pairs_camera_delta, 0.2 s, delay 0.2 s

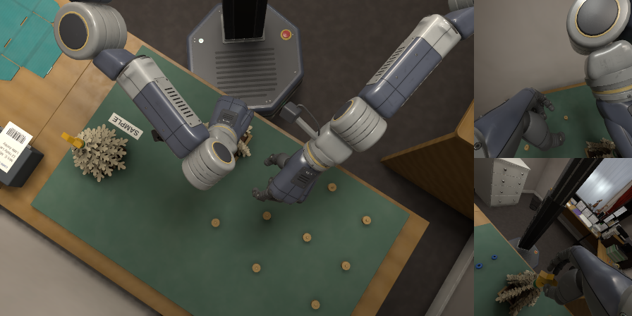R -25 -77 921, 0 12 99, 31 -94 11, 24, tips 15 27 124, 24 67 125, 6 66 125, -10 40 66, -21 40 59. L 52 38 848, -41 -2 91, 40 -90 15, 30, tips 15 -16 125, 15 -78 126, 6 -44 74, -10 -40 66, -21 -39 60. Base. Camera 1173, 0 -12 -99

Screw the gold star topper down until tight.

R: position x=-2 y=+2 z=+4 rotation rx=-0.3 ry=+3.4 rz=+27.2 grip=-13 thumb thumb_x=+0 thumb_y=+7 thumb_z=+0 index index_x=+0 index_y=-8 index_z=+0 middle middle_x=+0 middle_y=-6 middle_z=+0 ring ring_x=+0 ring_y=+0 ring_z=-1 little little_x=+0 little_y=+0 little_z=-1 | L: position x=-1 y=+0 z=+0 rotation rx=+0.0 ry=+0.1 rz=+0.0 grip=-1 thumb thumb_x=+0 thumb_y=+0 thumb_z=+0 index index_x=+0 index_y=+0 index_z=+0 middle middle_x=+0 middle_y=+0 middle_z=+0 ring ring_x=+0 ring_y=+0 ring_z=+0 little little_x=+1 little_y=+0 little_z=+0 | base forward=+0 left=+0 turn_left=+0.0
